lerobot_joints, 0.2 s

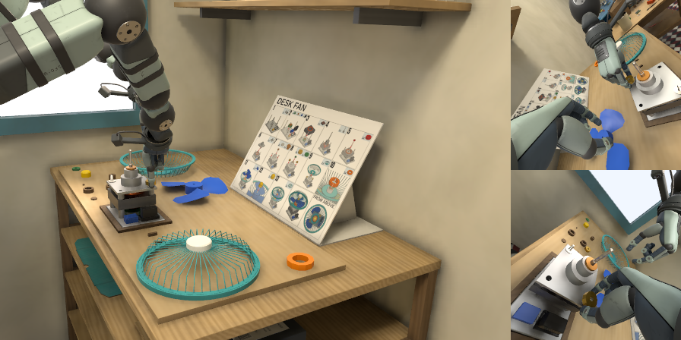R joints 122 9 39 100 4 -11 -64, 478 36 100, -1 0 -100, 29 96 -1, 12, tips 12 23 104, 13 59 105, 6 36 55, -8 34 49. L joints 139 8 -9 98 -38 -22 -52, 532 164 163, 0 0 -100, -49 87 0, 14, tips 13 -21 105, 13 -58 106, 5 -37 62, -8 -34 55. Torso joints 703. Base. Camera 123 -1003 469, 50 81 -30, 86 -51 4
{"right_j1.pos": 122.2, "right_j2.pos": 8.9, "right_j3.pos": 38.6, "right_j4.pos": 100.1, "right_j5.pos": 4.1, "right_j6.pos": -11.5, "right_j7.pos": -64.1, "right_grip.pos": 15, "right_thumb_x.pos": 12.3, "right_thumb_y.pos": 23.2, "right_thumb_z.pos": 104.4, "right_index_x.pos": 12.7, "right_index_y.pos": 59.0, "right_index_z.pos": 105.2, "right_middle_x.pos": 5.5, "right_middle_y.pos": 36.5, "right_middle_z.pos": 55.0, "right_ring_x.pos": -8.0, "right_ring_y.pos": 34.1, "right_ring_z.pos": 49.4, "left_j1.pos": 138.7, "left_j2.pos": 7.7, "left_j3.pos": -8.7, "left_j4.pos": 97.7, "left_j5.pos": -37.9, "left_j6.pos": -22.0, "left_j7.pos": -51.6, "left_grip.pos": 17, "left_thumb_x.pos": 13.0, "left_thumb_y.pos": -20.7, "left_thumb_z.pos": 104.5, "left_index_x.pos": 13.1, "left_index_y.pos": -57.6, "left_index_z.pos": 105.5, "left_middle_x.pos": 5.4, "left_middle_y.pos": -36.8, "left_middle_z.pos": 62.4, "left_ring_x.pos": -8.3, "left_ring_y.pos": -33.7, "left_ring_z.pos": 55.4, "t1.pos": 702.6, "forward.pos": 0.0, "left.pos": 0.0, "turn_left.pos": 0.0}

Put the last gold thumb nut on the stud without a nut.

{"right_j1.pos": 120.2, "right_j2.pos": 7.4, "right_j3.pos": 36.2, "right_j4.pos": 92.5, "right_j5.pos": -2.3, "right_j6.pos": -26.4, "right_j7.pos": -77.9, "right_grip.pos": 13, "right_thumb_x.pos": 13.2, "right_thumb_y.pos": 23.5, "right_thumb_z.pos": 104.5, "right_index_x.pos": 12.7, "right_index_y.pos": 57.1, "right_index_z.pos": 105.2, "right_middle_x.pos": 5.5, "right_middle_y.pos": 36.5, "right_middle_z.pos": 62.0, "right_ring_x.pos": -8.0, "right_ring_y.pos": 34.1, "right_ring_z.pos": 55.4, "left_j1.pos": 138.8, "left_j2.pos": 7.7, "left_j3.pos": -8.7, "left_j4.pos": 97.9, "left_j5.pos": -37.9, "left_j6.pos": -21.9, "left_j7.pos": -51.7, "left_grip.pos": 17, "left_thumb_x.pos": 13.0, "left_thumb_y.pos": -20.8, "left_thumb_z.pos": 104.5, "left_index_x.pos": 13.1, "left_index_y.pos": -57.5, "left_index_z.pos": 105.5, "left_middle_x.pos": 5.4, "left_middle_y.pos": -36.9, "left_middle_z.pos": 62.6, "left_ring_x.pos": -8.3, "left_ring_y.pos": -33.8, "left_ring_z.pos": 54.7, "t1.pos": 702.6, "forward.pos": 0.0, "left.pos": 0.0, "turn_left.pos": 0.0}
